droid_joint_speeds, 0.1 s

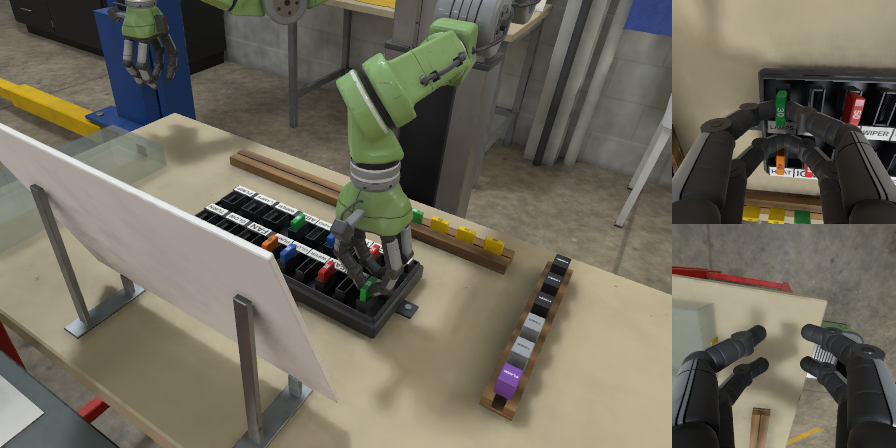R joints 37 -11 68 59 114 156 -114, 413 -451 117, 0 0 -100, -99 -17 0, 32, tips 18 -24 146, 18 24 146, -18 24 146, -18 -24 146. L joints 2 29 44 20 139 112 -129, 643 237 63, 1 8 -100, -1 -100 -8, 1, tips 19 6 145, 18 -12 146, -18 -4 145, -18 4 145. Torso joints 772. Base. Camera 1112 459 530, -69 -42 -59, -54 84 4

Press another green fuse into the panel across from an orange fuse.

[-0.01, 0.02, -0.01, -0.01, 0.00, 0.00, 0.01, 0.74, 0.000, 0.000, 0.000, 0.000, 0.000, 0.000, 0.000, 0.000, 0.000, 0.000, 0.000, 0.000, 0.00, 0.07, -0.16, 0.00, 0.06, -0.13, 0.07, 1.00, 0.000, 0.000, 0.000, 0.000, -0.011, 0.009, 0.000, 0.000, 0.000, 0.000, 0.000, 0.000, -0.001, 0.000, 0.000, 0.00]
